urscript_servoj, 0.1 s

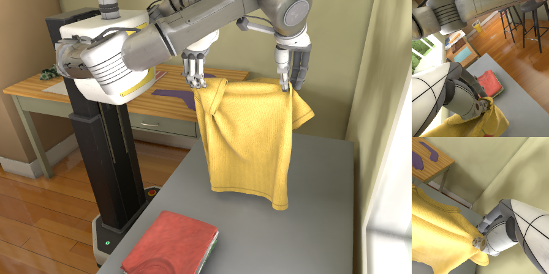R joints 91 53 -57 73 120 -83 -41, 713 -169 397, 0 1 -100, 8 100 1, 1, tips 17 43 134, 24 59 136, 6 60 136, -11 53 132. L joints 120 37 -86 112 116 -38 7, 467 -170 373, 0 0 -100, 0 100 0, 0, tips 18 -44 132, 24 -61 134, 6 -61 134, -11 -58 132. Torso joints 698. Base. Camera 861 -892 700, -39 75 -53, 90 43 -5
servoj([1.5850, 0.9270, -1.0008, 1.2808, 2.0954, -1.4460, -0.7138]) # right
rq_move(254) # right
set_thumb([0.017, 0.043, 0.134]) # right
set_index([0.024, 0.059, 0.136]) # right
set_middle([0.006, 0.060, 0.136]) # right
set_ring([-0.011, 0.053, 0.132]) # right
servoj([2.0962, 0.6455, -1.5025, 1.9622, 2.0186, -0.6595, 0.1198]) # left
rq_move(254) # left
set_thumb([0.018, -0.044, 0.132]) # left
set_index([0.024, -0.061, 0.134]) # left
set_middle([0.006, -0.061, 0.134]) # left
set_ring([-0.011, -0.058, 0.132]) # left
set_torso([0.698])
set_base([0.000, 0.000, 0.0000])

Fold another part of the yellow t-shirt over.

servoj([1.5862, 0.9247, -1.0019, 1.2771, 2.0919, -1.4446, -0.7144]) # right
rq_move(255) # right
set_thumb([0.018, 0.056, 0.130]) # right
set_index([0.023, 0.050, 0.132]) # right
set_middle([0.006, 0.054, 0.133]) # right
servoj([2.0952, 0.6466, -1.5032, 1.9648, 2.0188, -0.6574, 0.1213]) # left
rq_move(255) # left
set_thumb([0.018, -0.052, 0.129]) # left
set_index([0.024, -0.055, 0.132]) # left
set_middle([0.006, -0.059, 0.133]) # left
set_ring([-0.011, -0.058, 0.131]) # left
set_base([0.000, 0.000, 0.0004])
